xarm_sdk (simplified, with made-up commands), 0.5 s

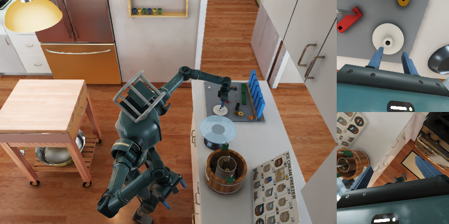R 389 -380 372, 42 0 -91, -32 -94 -15, 110. L 441 556 115, 0 0 -100, 24 -97 0, 48. Base. Camera 540 -889 1507, -24 64 -73, 94 34 0
right.set_servo_cartesian([389.5, -380.1, 372.2, -170.7, -23.3, -22.5])
right.set_gripper_position(850)
left.set_servo_cartesian([440.7, 555.6, 115.5, 179.9, -0.1, 13.8])
left.set_gripper_position(369)
base.move(0.0, 0.0, 0.0)

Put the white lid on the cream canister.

right.set_servo_cartesian([389.9, -380.3, 371.9, -170.7, -23.3, -22.5])
left.set_servo_cartesian([436.5, 572.6, 74.5, 179.9, -0.1, 10.8])
base.move(0.0, 0.3, 0.0)
